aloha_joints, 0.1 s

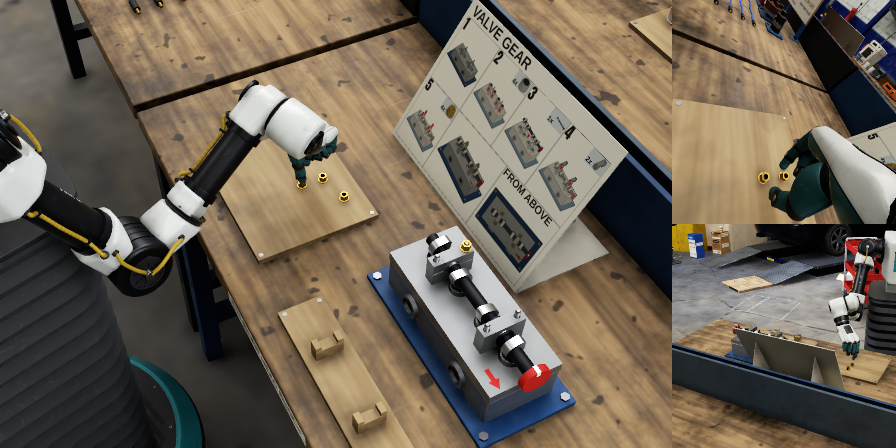R joints 22 7 102 29 -92 -30, 518 -202 53, 0 0 -100, 78 62 0, 14, tips 15 26 124, 15 67 125, 7 43 74, -10 40 66, -21 39 59. Torso joints 401. Base. Camera -161 -1059 1197, 43 48 -76, 75 -66 0
[0.385, 0.128, 1.779, 0.511, -1.602, -0.526, 0.14, 0.015, 0.026, 0.124, 0.015, 0.067, 0.125, 0.007, 0.043, 0.074, -0.010, 0.040, 0.066, -0.021, 0.039, 0.059, 0.401, 0.000, 0.000, 0.000]

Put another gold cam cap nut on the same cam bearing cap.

[0.375, 0.100, 1.775, 0.483, -1.594, -0.538, 0.14, 0.015, 0.027, 0.124, 0.015, 0.067, 0.125, 0.007, 0.044, 0.073, -0.010, 0.040, 0.066, -0.021, 0.039, 0.059, 0.401, 0.000, 0.000, 0.000]
